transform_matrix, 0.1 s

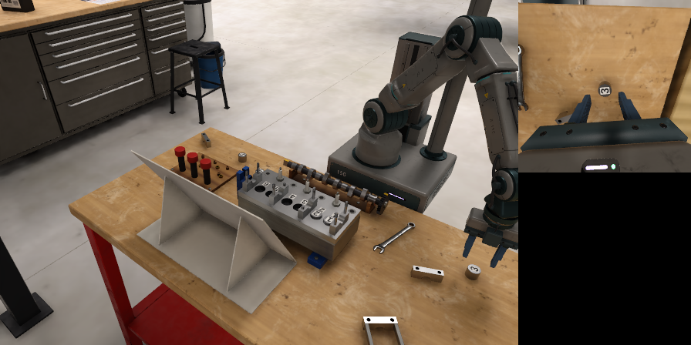R 348 409 71, 0 0 -100, -14 99 0, 51. Base. Camera 1190 402 783, -63 -52 -58, -64 77 0
matrix: -0.990 -0.140 0.000 0.348 -0.140 0.990 0.002 0.409 0.000 0.002 -1.000 0.071; gripper: 0.051
base: 0.000 0.000 0.000

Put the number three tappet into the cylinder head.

matrix: -0.990 -0.140 -0.001 0.348 -0.140 0.990 0.001 0.409 0.000 0.001 -1.000 0.063
